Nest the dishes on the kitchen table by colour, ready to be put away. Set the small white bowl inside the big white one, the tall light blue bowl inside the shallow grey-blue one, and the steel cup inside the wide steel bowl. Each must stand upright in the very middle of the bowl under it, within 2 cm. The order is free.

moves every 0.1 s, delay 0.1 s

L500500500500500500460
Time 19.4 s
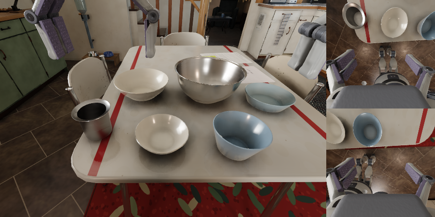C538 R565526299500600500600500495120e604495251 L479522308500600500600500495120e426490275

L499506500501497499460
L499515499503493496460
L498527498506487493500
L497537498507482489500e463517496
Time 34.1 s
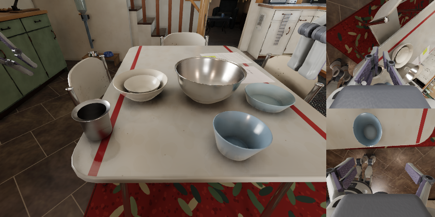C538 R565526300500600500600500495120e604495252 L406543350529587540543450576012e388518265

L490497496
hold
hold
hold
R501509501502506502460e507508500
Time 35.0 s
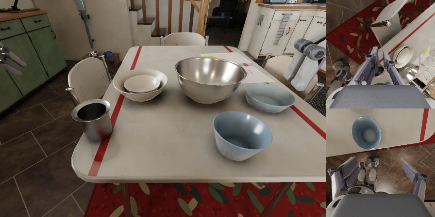C538 R565533300496600504598505480100e609501251 L402542349529587540543451576012e387518263

R500546507506529512471e524535488
R499544508505528513500
R497540508504526512500
R497532507503521510500
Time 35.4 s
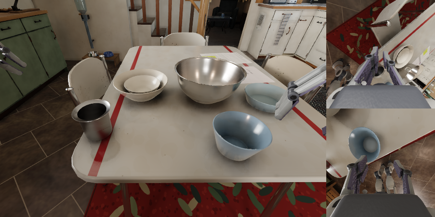C538 R565550303485598516582521446058e618514247 L402542349529587540543451576012e387518263

R497522505502514508500
R498512502501508505500
hold
hold
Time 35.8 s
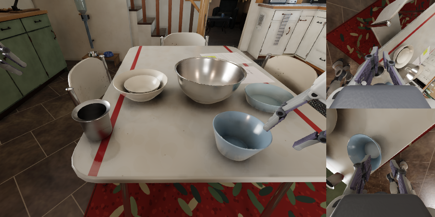C538 R564560305479595523565531430050e621520244 L402542349529587540543451576012e387518263

hold
R498509503
R496518505
R494527506
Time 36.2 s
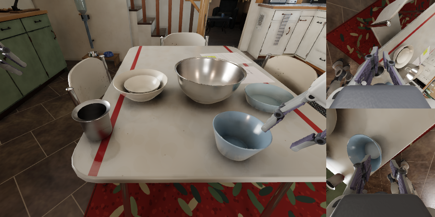C538 R564563306479595523564531430050e621520244 L402542349529587540543451576012e387518263

R494527506
R495524506
R496519505
R498511503
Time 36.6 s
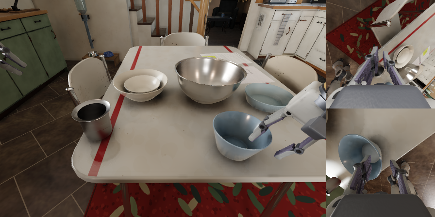C538 R562573309479595522564531430050e621522247 L402542349529587540543451576012e387518263

hold
hold
R500499499500500500460
R500499500500500500460
R500500500500500500460
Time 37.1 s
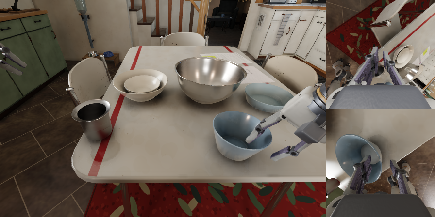C538 R561575309479595523564531430050e620523247 L402542349529587540543451576012e387518263

R500500500500500500460
R500500500500500500467
hold
R500500500
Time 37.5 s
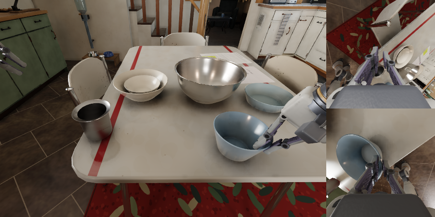C538 R561574309479595523564531430010e620523247 L402543349529587540543451576012e387518263

hold
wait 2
R501490501500503500500
R503479504500507500500
R507466511501513500500
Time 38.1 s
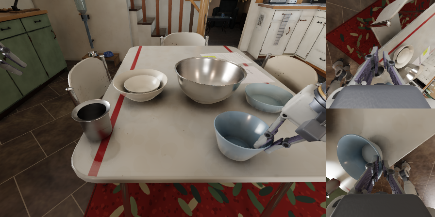C538 R561572309480595523563531428010e620522247 L402543349529587540543451576012e387518263

R512460519501516500500
R518459527501518500500
R523463533501519500500
R526469537501520500500
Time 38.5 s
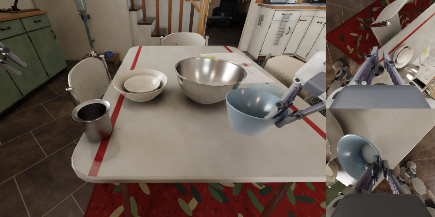C538 R567558317485595526546530416010e618516250 L402542349529587540543451576012e387518263

R528474540501520500500
R529480543502520500500
R531485545502520499500
R532491545502519499500
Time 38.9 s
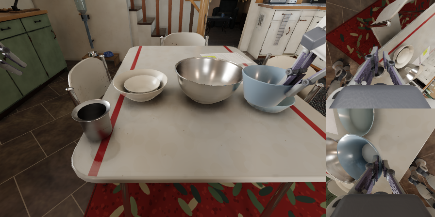C538 R578548333492596529521530407010e611511256 L402542349529587540543451576012e387518263

R532497546502519499500
R531507545502520499500
R529515543502520499500
R524526536502519499500
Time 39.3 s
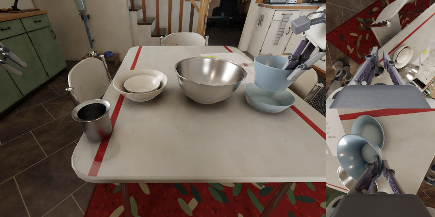C538 R590548350500596529496529404010e601509267 L402542349529587540543451576012e387518263

R519532528502517498500
R512532518502514498500
R506524510502509499500
R502514503501505500500
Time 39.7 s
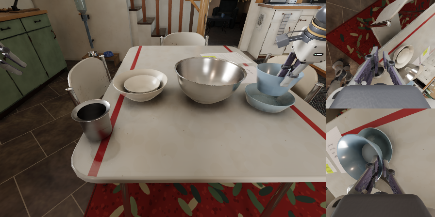C538 R596560360508595529476530408010e593515276 L402542349529587540543451576012e387518263

R501505501
L500500500
hold
R500499500501500499500
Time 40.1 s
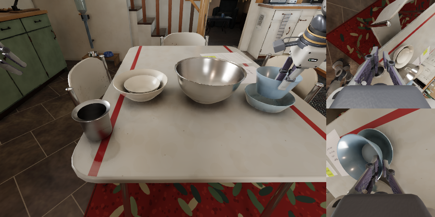C538 R597562361508595529473530409010e593517277 L402542349529587540543451576012e387518263

hold
hold
R500499500
R500504500502500500500
R501513500503500500500
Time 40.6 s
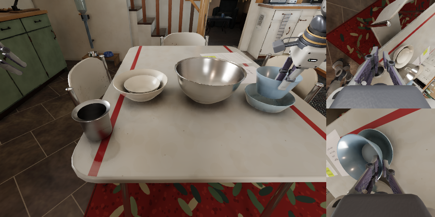C538 R597562361509595529473530409010e593517277 L402542349529587540543451576012e387518263

R501520500503500500500
R501522500
R500518501
R500514500
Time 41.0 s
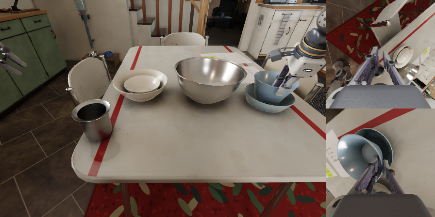C538 R597569361509594532473533410010e597519275 L402542349529587540543451576012e387518263

R500508500
hold
hold
hold
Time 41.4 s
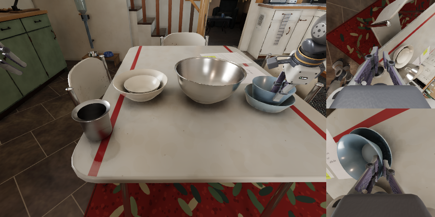C538 R597573361509594532473533409010e598521275 L402542349529587540543451576012e387518263

R500499500501500500510
R500499500501500500508
hold
hold
hold
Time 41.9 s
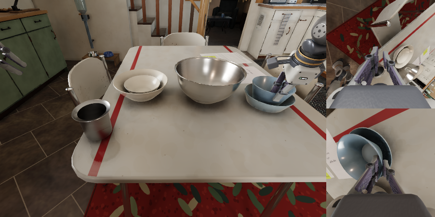C538 R597573361509594532473533410010e598521275 L402542349529587540543451576012e387518263

hold
R500499499
R499490497
R498480493
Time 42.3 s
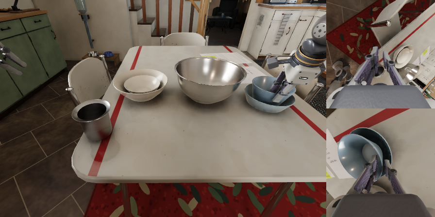C538 R597573361509594533473534410018e598521275 L402543349529587540543451576012e387518263

R497469490
R497465487
R497466489
R498474491
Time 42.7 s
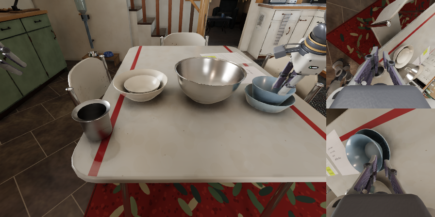C538 R596563357509594533473534410018e600516272 L402542349529587540543451576012e387518263

R498486495
R499494498499500500500
hold
hold
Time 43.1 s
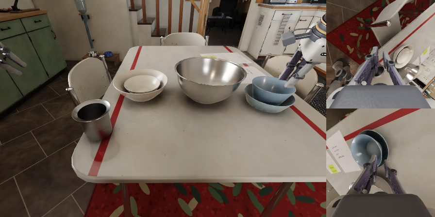C538 R595556355509594533473534410018e600512270 L402543349529587540543451576012e387518263

R500501500
hold
R498500500500500500540
R490496497501501502540
R480492494501501503540
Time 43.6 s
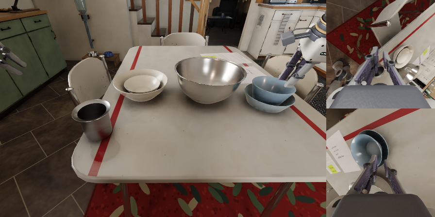C538 R595556355509594532473533410018e600512270 L402542349529587540543451576012e387518263

R466490491502503506540
R455491490503504508540
R446494490503504509540
R444495490503504509540
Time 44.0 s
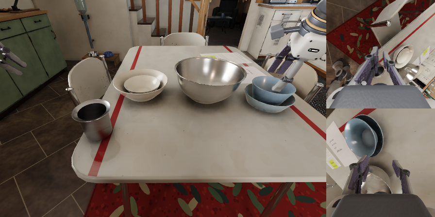C538 R581552351503594535466534412066e601510268 L402542349529587540543451576012e387518263

R442496490502504510540
R442496490502505511523
R441497490502505511500
R443498490503504510500
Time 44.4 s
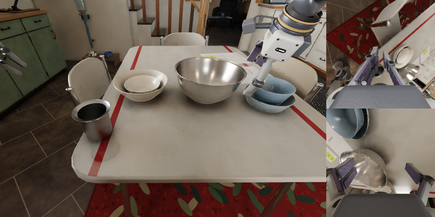C538 R558550347493592539456532416120e598507269 L402542349529587540543451576012e387518263

R442499490503504510500
R441499491502504510500
R441500491502504511500e483498511
R442500491502504511500
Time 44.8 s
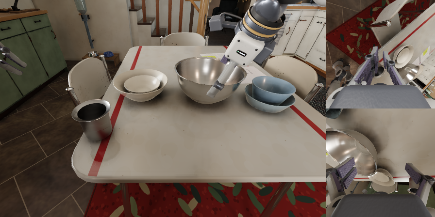C538 R535550344485589543448529420120e593505271 L402542349529587540543451576012e387518263

R441500491502504511500
R441500491502503511500
R441501492502503511500
R442501492502503511500
